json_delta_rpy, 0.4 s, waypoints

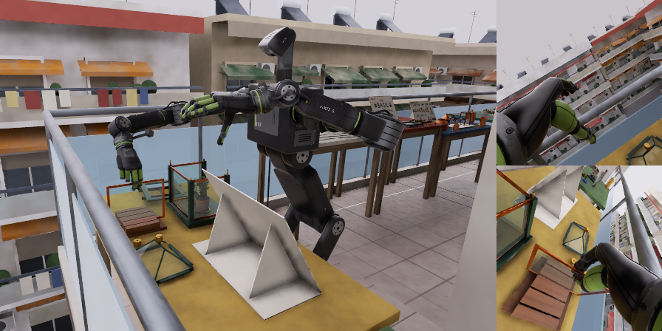R 604 -75 164, 0 0 -100, 1 100 0, 0, tips 15 40 123, 24 52 125, 7 52 125, -10 42 56, -22 42 51. L 535 332 441, 54 -31 -78, -78 16 -60, 96, tips 15 12 123, 21 -106 124, 4 -106 125, -13 -107 122, -28 -104 102. Base. Camera 913 1116 609, -53 -80 -29, -84 54 3

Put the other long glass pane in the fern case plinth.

{"right": {"position": {"x": -26.4, "y": 5.7, "z": 144.0}, "rotation": {"roll": 0.2, "pitch": 0.2, "yaw": -8.7}, "thumb": {"thumb_x": 6.0, "thumb_y": 38.2, "thumb_z": -23.8}, "index": {"index_x": -5.1, "index_y": -19.0, "index_z": -10.9}, "middle": {"middle_x": -3.0, "middle_y": -21.0, "middle_z": -14.0}, "ring": {"ring_x": -0.1, "ring_y": 0.2, "ring_z": -0.4}, "little": {"little_x": 0.7, "little_y": -0.8, "little_z": 0.7}}, "left": {"position": {"x": -0.3, "y": 0.0, "z": 0.2}, "rotation": {"roll": 0.0, "pitch": -0.1, "yaw": 0.0}}, "base": {"forward": 0.0, "left": -0.1, "turn_left": 0.0}}
